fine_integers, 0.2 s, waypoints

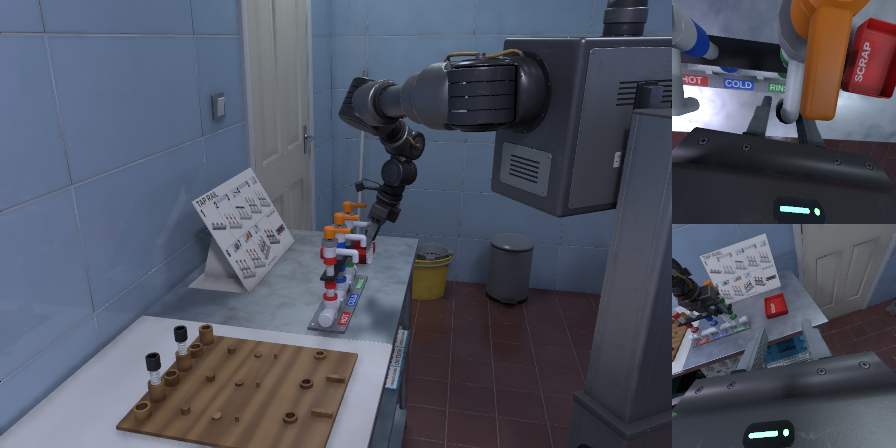R 604 -214 293, 66 67 -34, 71 -70 0, 48. L 613 190 155, 24 27 -93, 74 -67 0, 34. Camera -646 788 682, 88 -35 -33, -37 -93 -1
60445,-21443,29323,-20913,-8789,-14619,4778,61255,18986,15489,-26906,-11989,-5097,3403

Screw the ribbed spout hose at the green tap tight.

60457,-21497,29306,-20920,-8779,-14617,4778,61074,19053,15289,-29836,-5268,-5464,3503
